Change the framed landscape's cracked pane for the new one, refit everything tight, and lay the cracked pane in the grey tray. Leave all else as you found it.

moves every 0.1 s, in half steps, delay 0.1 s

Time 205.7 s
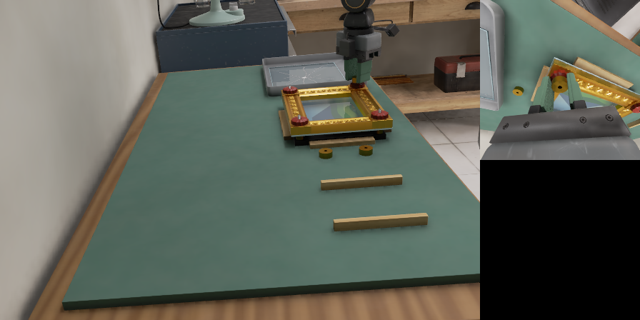C524 R567592555500600500538500408025e633499522

R500498500499618501500
R500498500500618500500
R500498500499616501500
R500498500499618501500
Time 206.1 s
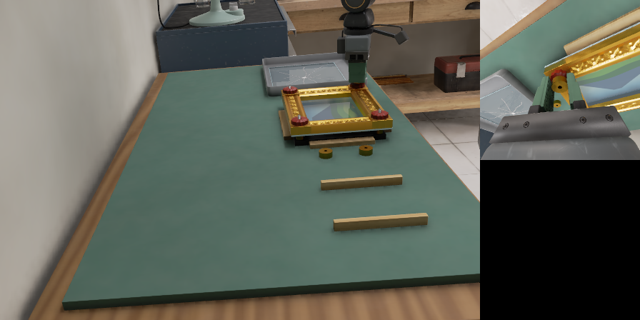C524 R567592555500600500452500412025e633499522

R500498500499618501500
R500498500499616501500
R500498500499618501500
R500498500499618501500
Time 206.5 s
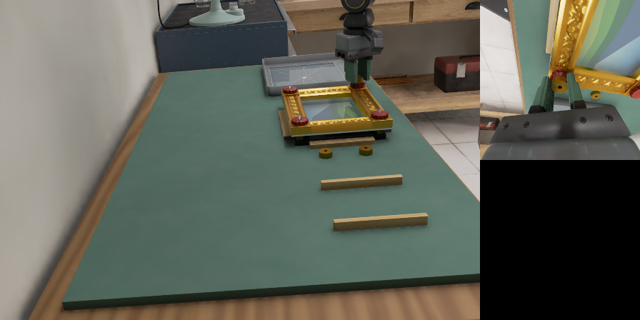C524 R567592555501600500400501495025e633499522

R500498500499618501500
R500498500499618501500
R500498500499620501500
R500498500500618500500
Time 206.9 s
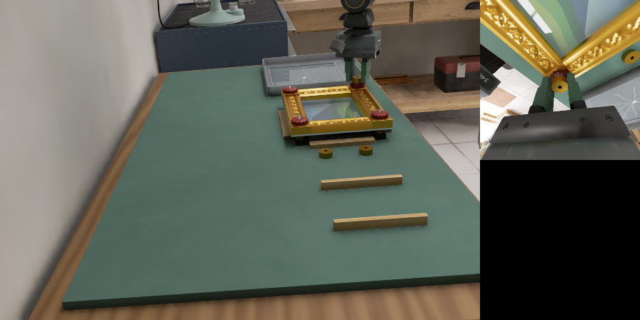C524 R567592555501600499426501567025e633499522

R500498500500616500500
R500498500500618500500
R500498500500608500510
R500498500500570500506
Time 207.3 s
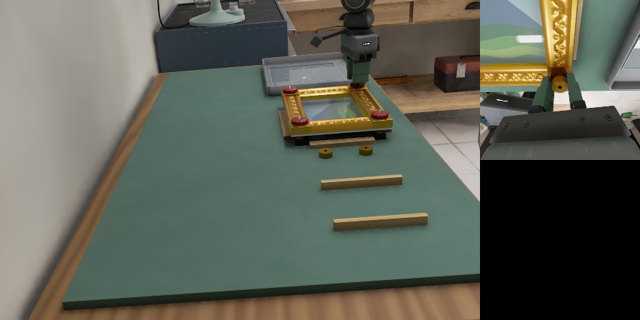C524 R567592555501600499505501600025e633499522

hold
hold
R500498500500500500500
hold
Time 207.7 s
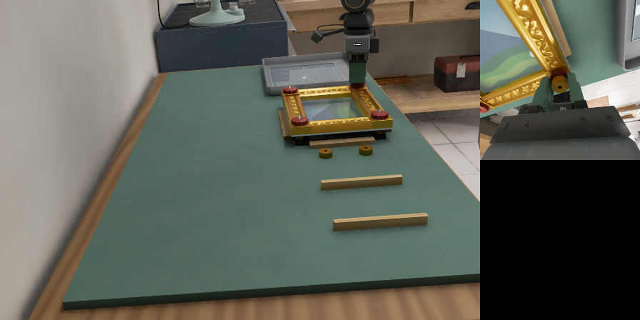C524 R567592555500600499525501597031e633499522

hold
hold
R500500500500450500500
R500500500500400500500
R500500500500384500500
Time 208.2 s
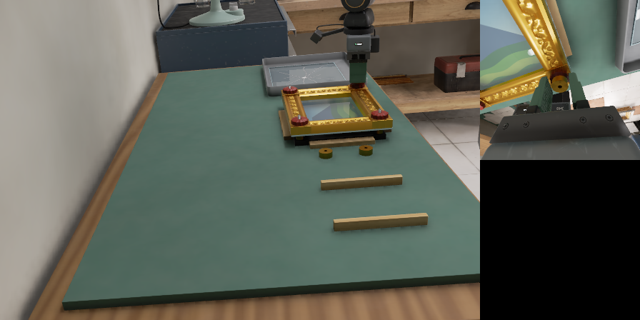C524 R567592555501600499499501600031e633499522

R500500500500382500500
R500500500500384500500
R500500500500382500500
R500500500500382500500
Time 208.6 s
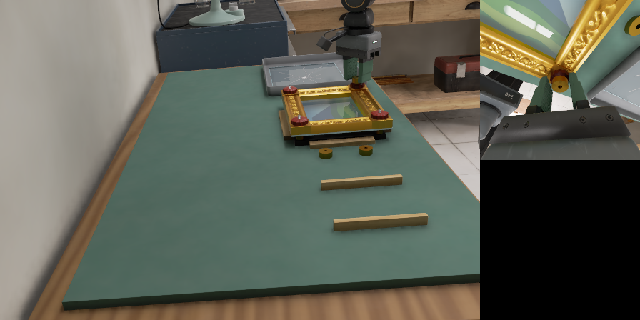C524 R567592555501600499421501562031e633499522

R500500500500382500500
R500500500500382500500
R500500500500384500500
R500500500500382500500
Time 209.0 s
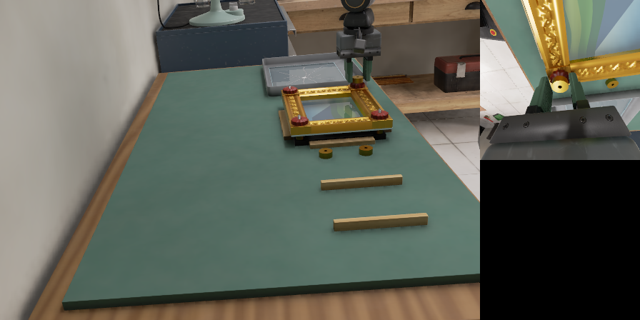C524 R567592555501600499403500477031e633499522

R500500500500382500500
R500500500500380500500
R500502500500380500500
R500502500500382500500
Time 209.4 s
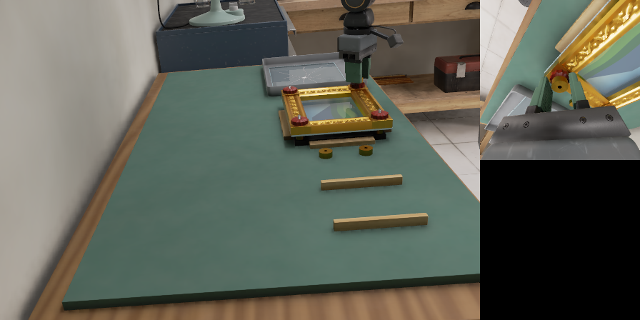C524 R567592555501600499457499410031e633499522

R500500500500382500500
R500498500501384501500
R500500500501382501500
R500500500500382500500
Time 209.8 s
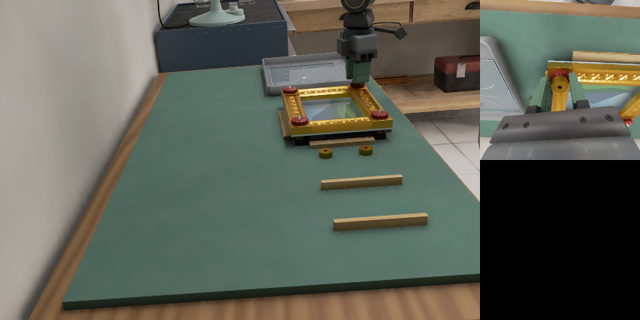C524 R567592555500600499544499410031e633499522

R500500500500382500500
R501500501500382500500
R501500501501382499500
R500500500501382501500
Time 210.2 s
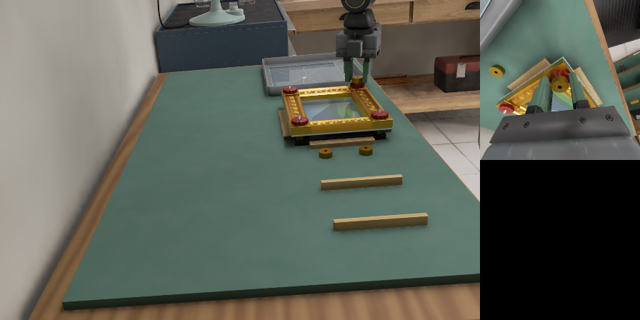C524 R567592555501600499599499490031e633499522

R499500499501382501500
R500500500500382500500
R500500500500390500469
R500500500500432500500
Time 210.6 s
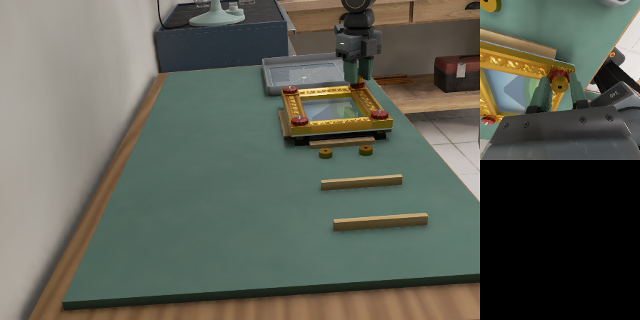C524 R567592555500600499578500562031e633499522

hold
R500500500500496500500
hold
hold
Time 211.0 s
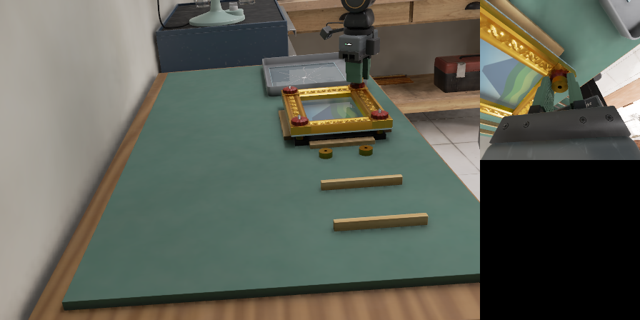C524 R567592555500600499564500577025e633499522

R500500500500510500500
R500500500500552500500
R500500500500594500500
R500500500500612500500
